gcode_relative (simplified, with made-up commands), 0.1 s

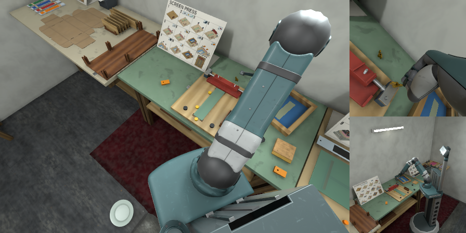R 414 -463 78, 2 -3 -100, 59 -81 3, 0, tips 22 45 81, 17 49 125, 6 43 75. Base. Camera 2 149 766, 47 -18 -87, -35 -94 0

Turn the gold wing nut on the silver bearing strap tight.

G91 G1 X5.1 Y-2.4 Z-0.4 A-2.6 B-1.7 C0.3 S0.0
